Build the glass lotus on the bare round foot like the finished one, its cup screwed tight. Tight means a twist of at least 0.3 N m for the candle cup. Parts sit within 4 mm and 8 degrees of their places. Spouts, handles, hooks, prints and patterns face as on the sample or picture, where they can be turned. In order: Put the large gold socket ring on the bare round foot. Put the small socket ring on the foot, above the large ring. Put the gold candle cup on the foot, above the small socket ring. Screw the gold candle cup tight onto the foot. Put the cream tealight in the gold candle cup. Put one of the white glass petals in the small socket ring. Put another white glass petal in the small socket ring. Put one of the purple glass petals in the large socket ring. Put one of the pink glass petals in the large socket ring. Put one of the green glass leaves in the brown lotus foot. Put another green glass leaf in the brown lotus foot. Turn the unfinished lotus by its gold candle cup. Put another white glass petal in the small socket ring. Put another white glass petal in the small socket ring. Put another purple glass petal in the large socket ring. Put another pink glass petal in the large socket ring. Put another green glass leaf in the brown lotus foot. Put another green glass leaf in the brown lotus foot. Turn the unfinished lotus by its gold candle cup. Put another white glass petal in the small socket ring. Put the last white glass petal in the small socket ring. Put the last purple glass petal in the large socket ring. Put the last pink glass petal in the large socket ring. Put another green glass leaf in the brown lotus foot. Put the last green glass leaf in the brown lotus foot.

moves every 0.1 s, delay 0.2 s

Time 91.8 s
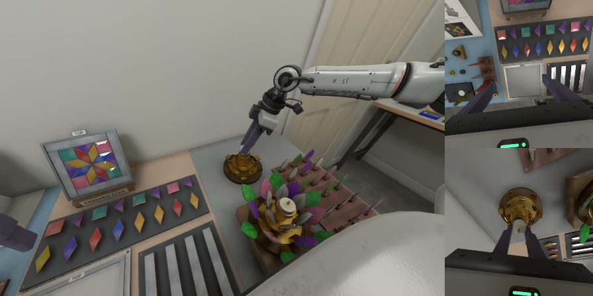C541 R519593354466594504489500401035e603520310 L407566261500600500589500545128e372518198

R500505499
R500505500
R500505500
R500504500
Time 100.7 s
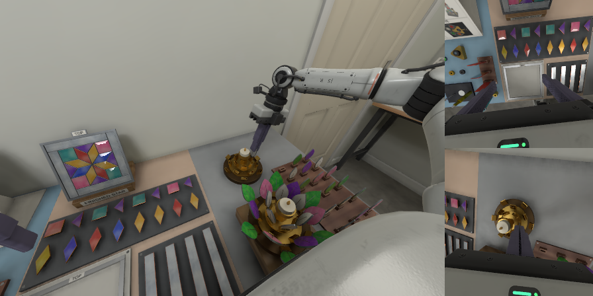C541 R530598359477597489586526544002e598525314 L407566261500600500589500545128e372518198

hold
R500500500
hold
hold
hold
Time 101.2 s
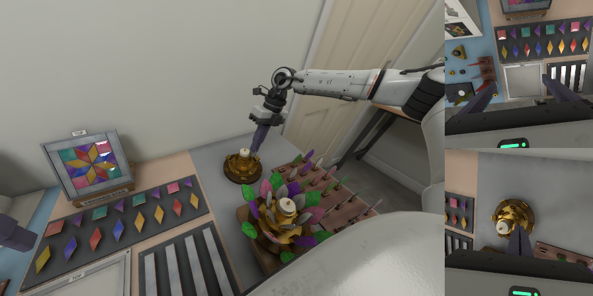C541 R530598359477597488586526544002e598525314 L407566261500600500589500545128e372518198

R500500500500500500511
hold
hold
hold
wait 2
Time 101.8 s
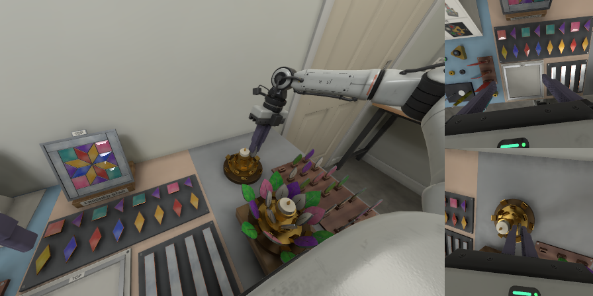C541 R530598359477597488586526544013e598525314 L407566261500600500589500545128e372518198

R501498500
R502492501
R504485502
R506478502500499500500
R509476500500496499507
R515481494501488498500
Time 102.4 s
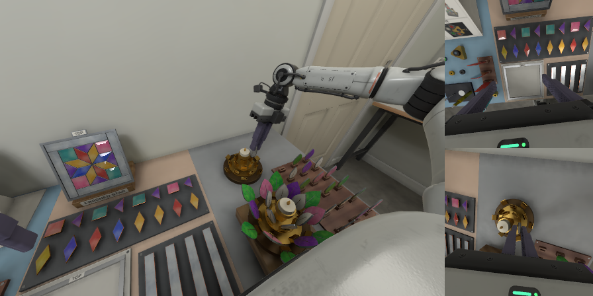C541 R531594360477597488586526544013e599523313 L407566261500600500589500545128e372518198

R521489489502479497500
R526495484503470496500
R529499481504464496500
R531503480505461496500e518505486
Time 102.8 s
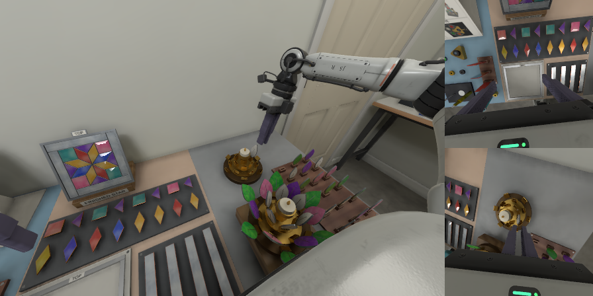C541 R539587357483598486574522563018e602523311 L407566261500600500589500545128e372518198

R531506479506460496500e520506483
R530507479506460497500e522509480
R528509480506460498500
R527511481506461500500
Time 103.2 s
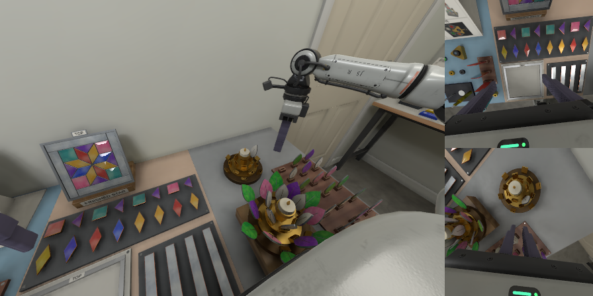C541 R552588348497599489527511596020e611526303 L407566261500600500589500545128e372518198

R524514484506464501500
R519518487504471500500
R512522490502480500500
R506526495501490500500
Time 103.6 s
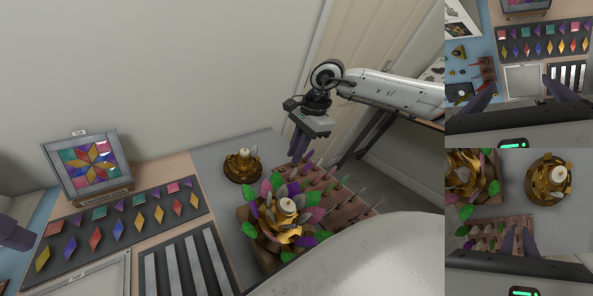C541 R563593340500600498472502596020e621535292 L407566261500600500589500545128e372518198

R502526499500497500500
R500521500
R500514500
R500507500
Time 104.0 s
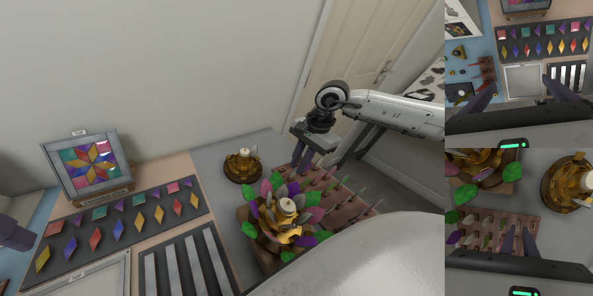C541 R565604338500600500459500591020e622537290 L407566261500600500589500545128e372518198

hold
hold
R500500500500500500480
hold
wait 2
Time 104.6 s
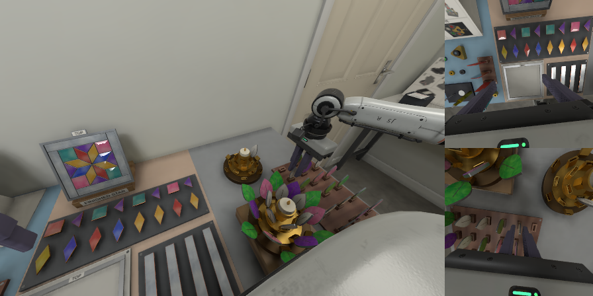C541 R565607338500600500460501591020e622538290 L407566261500600500589500545128e372518198

hold
hold
R500499500
R500493500
R499486500
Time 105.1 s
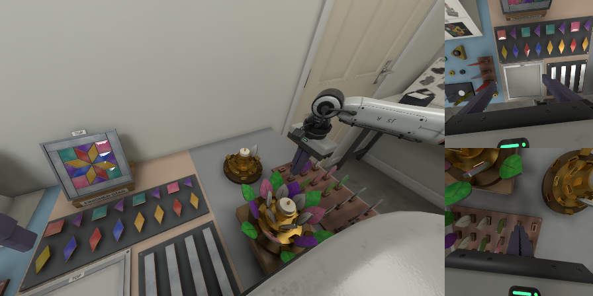C541 R565607338500600500460501591002e622538290 L407566261500600500589500545128e372518198

R497481500500507500500
R493479501499517500500
R490481501497528499500
R488485502496536499500
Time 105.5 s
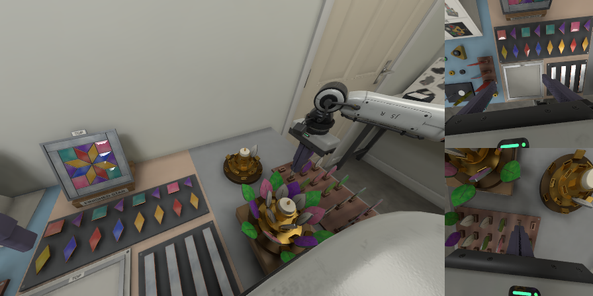C541 R564599338500600499471501596002e622536291 L407566261500600500589500545128e372518198

R485488502496540500500
R483489502496542501500e490489512
R481490503496542502500e491488510
R480491504496543503500
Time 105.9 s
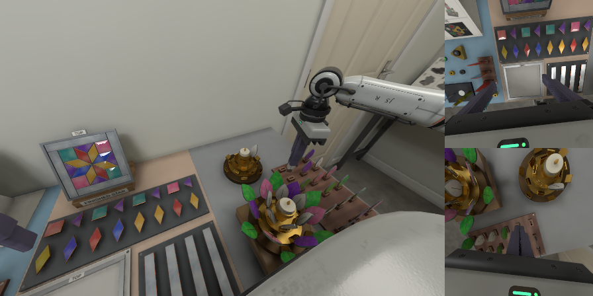C541 R559594339499600494520506598002e617532297 L407566261500600500589500545128e372518198

R480492504496543503500
R480493504497542503500
R480493505498542504500
R479493505499543504500
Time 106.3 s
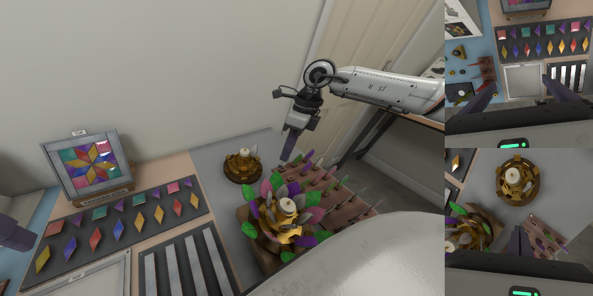C541 R550590341490599491574513566002e615529300 L407566261500600500589500545128e372518198

R479495506499543504500
R479496507499542504500
R480498507500541505500e498496501
R481500507501540505500e499494500
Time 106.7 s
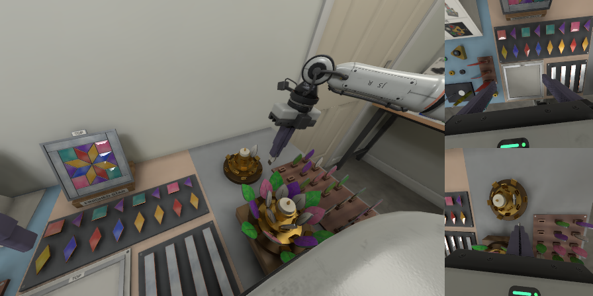C541 R541588343481598499598519508002e614529300 L407566261500600500589500545128e372518198

R483504507501534504500e497497503
R486508506501527503500e495498505
R489512505501517502500e495498505
R493513504500508501500e495499505
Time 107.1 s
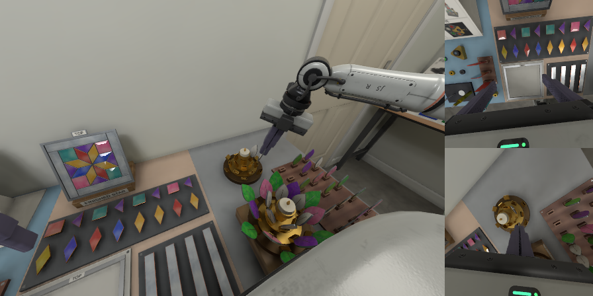C541 R533589346478597511587525457002e613527302 L407567261500600500589500545128e372518198

R497509501e497500503
R500503501e499501501
hold
hold
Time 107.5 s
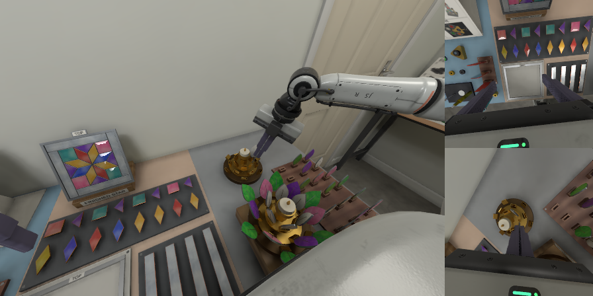C541 R530593347478597514581526447002e612527303 L407567261500600500589500545128e372518198

hold
R500501499
R499503499500501499500
R499504500
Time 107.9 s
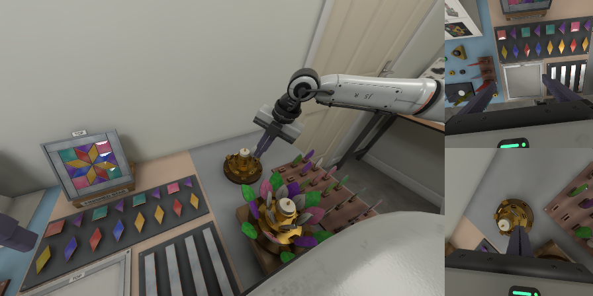C541 R531593347478597514581526448002e612527303 L407567261500600500589500545128e372518198

R499504501
R499505501
R499505501
R499504501
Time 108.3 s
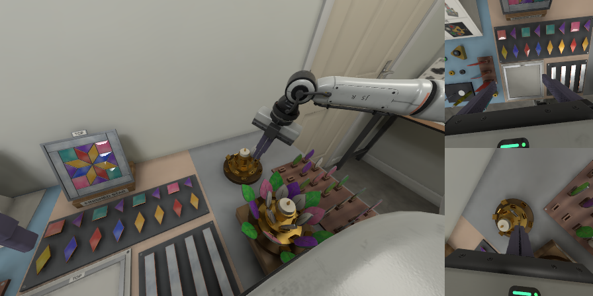C541 R530596348479597514581525447002e611527304 L407567261500600500589500545128e372518198

R499504500
R499505500
R499505501
R499505501
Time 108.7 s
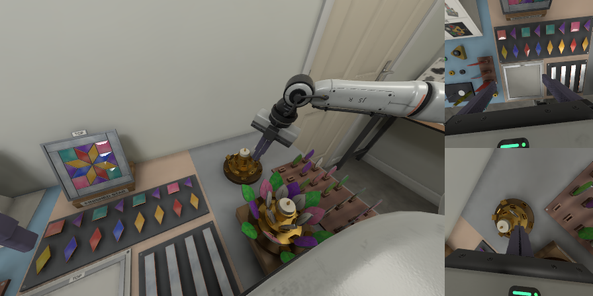C541 R529598348479597514581525447002e611527304 L407567261500600500589500545128e372518198

R499504501
R500503500
hold
hold
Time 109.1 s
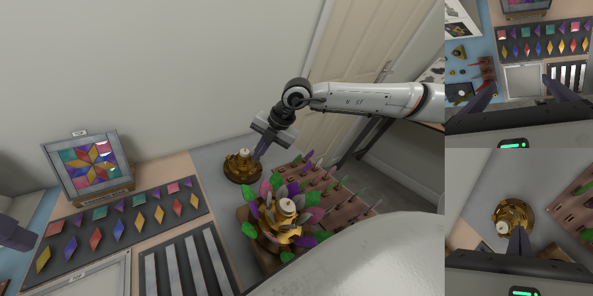C541 R529599348479597514581525447002e610528305 L407567261500600500589500545128e372518198

R500500500
hold
hold
hold
R500500500500500500511
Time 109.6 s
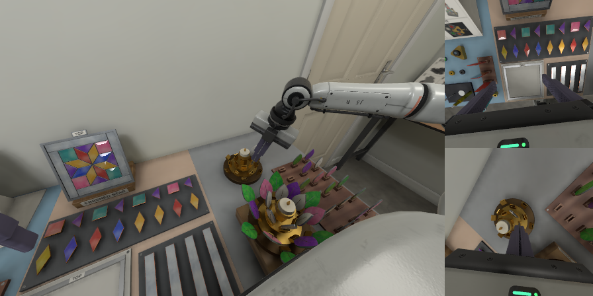C541 R529599348479597514581525447002e610528305 L407567261500600500589500545128e372518198

hold
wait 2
R500499500
R502493499
R504486498
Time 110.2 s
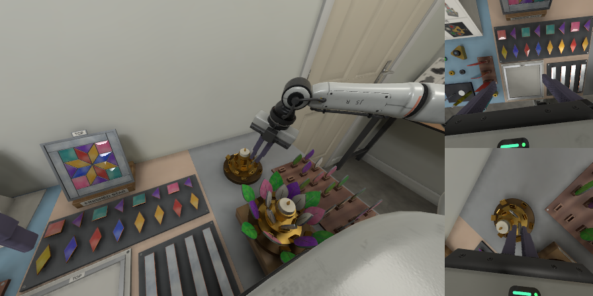C541 R529599348479597514581525447013e610528305 L407567261500600500589500545128e372518198

R506479497500499500500
R509477496500496500507
R515481497500487498500
R521487497500478497500
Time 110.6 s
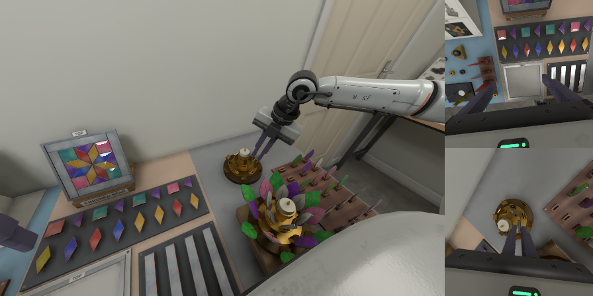C541 R531592347479597514581526448013e613528302 L407567261500600500589500545128e372518198

R524492498501469496500
R526497498502463496500
R527499498502459496500
R527500499503458495500
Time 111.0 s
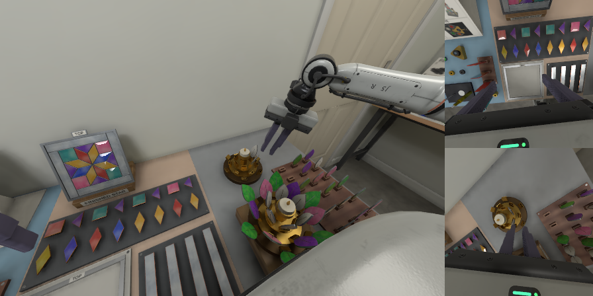C541 R541586346479598507596522482020e616530298 L407567261500600500589500545128e372518198

R528501500504458496500
R528503500504457497500
R528503500505457497500
R528503500505457498500
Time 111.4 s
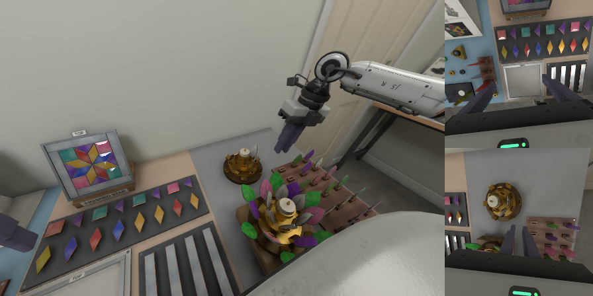C541 R554587345483599499585515550020e619533295 L407567261500600500589500545128e372518198

R528504500505457499500
R527505501505457500500
R527506500505457501500
R526507500505458502500
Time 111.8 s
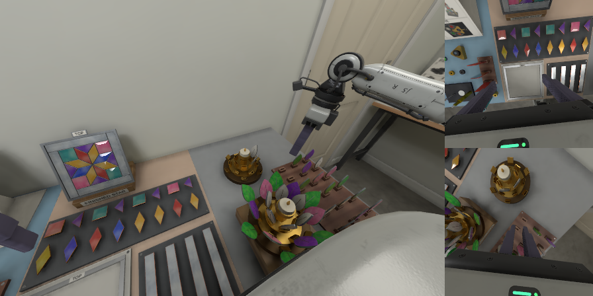C541 R565588345485599497545509589020e622536290 L407567261500600500589500545128e372518198

R525508500505459502500
R523510500504462502500e504509492 Le500499500
R520514500503470502500
R515518500502479502500
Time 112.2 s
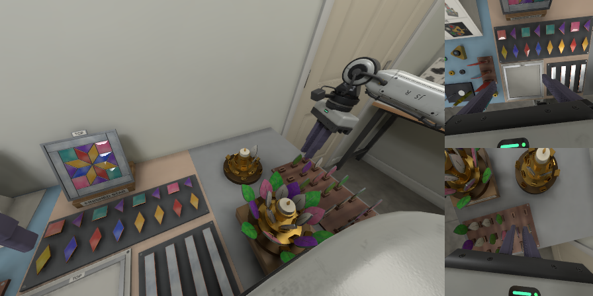C541 R576591345485599495485503599020e625539285 L407567261500600500589500545128e372518198

R507524498500489501500
R500524498500496500500
R497521498
R497516499
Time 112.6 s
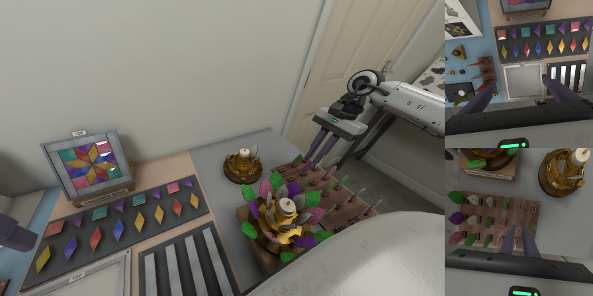C541 R581600345484598492460500592020e625541283 L407567261500600500589500545128e372518198

R498508500
hold
hold
R500500500500500500480
